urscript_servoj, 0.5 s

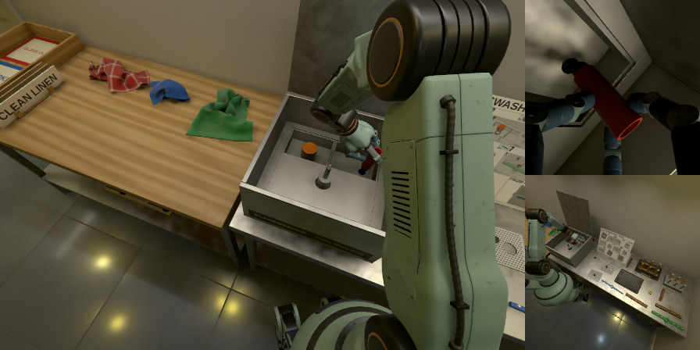R joints 3 39 101 -53 56 142, 449 -197 118, -16 -66 -73, -19 -71 68, 36, tips 0 -28 147, 21 14 148, -21 12 148. Torso joints 280. Base. Head -8 58. Camera 41 200 736, 52 -7 -85, -14 -99 0
servoj([0.0584, 0.6820, 1.7661, -0.9333, 0.9763, 2.4768])
rq_move(191)
set_thumb([0.000, -0.028, 0.147])
set_index([0.021, 0.014, 0.148])
set_middle([-0.021, 0.012, 0.148])
set_torso([0.280])
set_base([0.000, 0.000, 0.0000])
set_head([-0.1402, 1.0121])

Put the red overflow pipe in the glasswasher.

servoj([0.0269, 0.7148, 1.7475, -0.9670, 1.0451, 2.4910])
rq_move(219)
set_index([0.011, 0.012, 0.145])
set_middle([-0.011, 0.012, 0.145])
